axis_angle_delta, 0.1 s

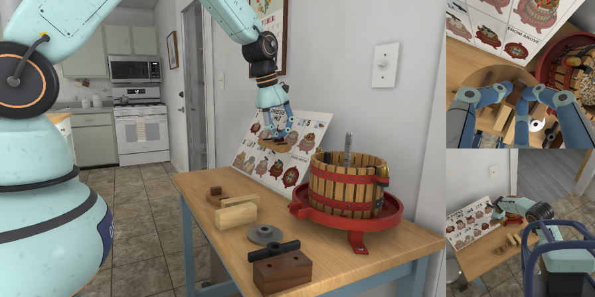R 587 104 212, 27 -1 -96, -4 -100 0, 10, tips 0 -20 146, 7 6 143, -7 6 143. Base. Camera 149 -559 351, 35 91 -22, 93 -37 -2

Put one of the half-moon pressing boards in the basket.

position: 2.6 -3.1 3.4; rotation: 0.00 0.00 1.00 0.5; gripper: 0.0; thumb: 0.0 2.0 -1.0; index: 0.0 -1.4 -0.4; middle: 0.0 -1.3 -0.4
base: 0.0 0.0 0.0
